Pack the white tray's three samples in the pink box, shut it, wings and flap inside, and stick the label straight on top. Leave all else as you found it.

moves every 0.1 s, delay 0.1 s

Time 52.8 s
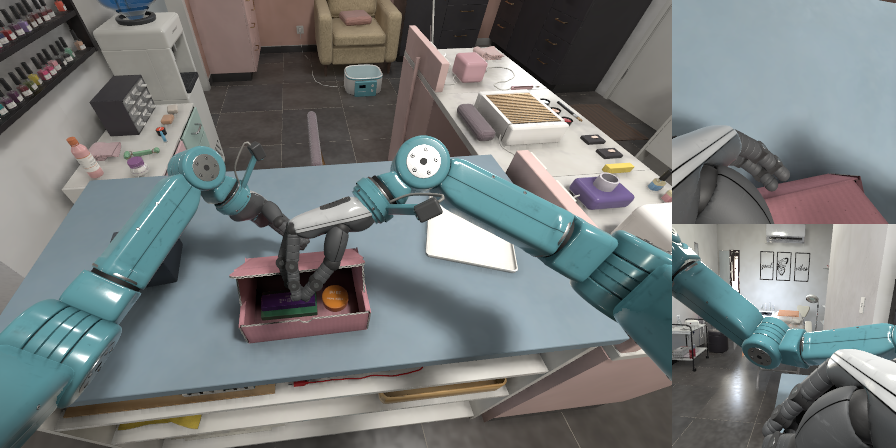C548 R487590299473573437404477515000t515541624i521551625m504549624e585577296 L482616340577545455508423437072t515497625i521410626m504410625e421588279

R501516495510500501500
R502518492510500501500
R501519492509500501500
R501519495508501501500
R501519498506501500500 L500500500499501499500
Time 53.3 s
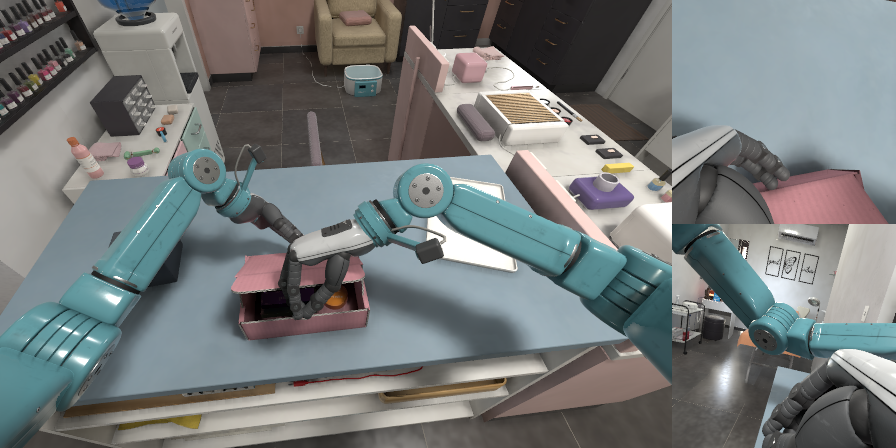C548 R487598296471581450404472510000t515541624i521551625m504549624e588580293 L482616340577545455508423436073t515497625i521410626m505408625e421588279

R501519501504501499500 Lm499503501
R501520503502501499500
R501521505502501500500 Lm497507501
R501522508504501500500 Lm497509500
R501523512506502499500 Lm496511500
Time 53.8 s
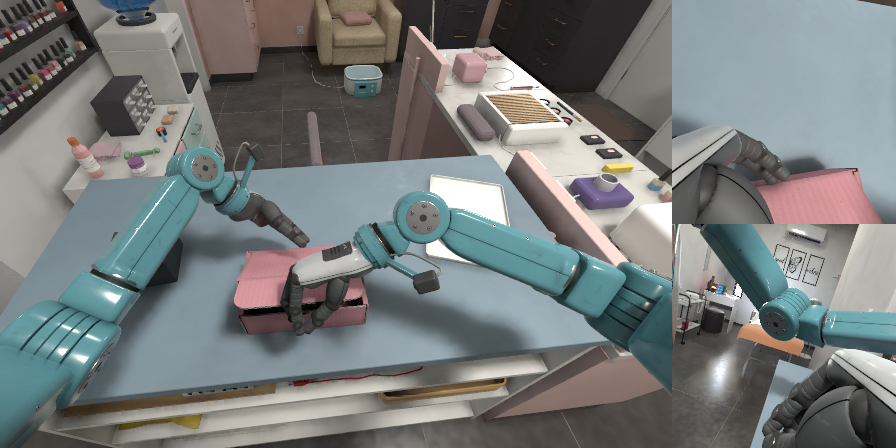C548 R487607295470585456405470506000t515541624i521551625m505549625e589584290 L482616341577545455507424435075t515497625i521410626m507402625e421588279

R500524516508502500500 L502504496499500501500m496513500
R499522517510502501500 L502504495500500501500m496514500
R499517513511501501500i500497499 L501502495501500500500m497512500
R499513509509501500500 L501500496501500500500
R500507505505501500500e502498501 L501500498501500500500m499508499
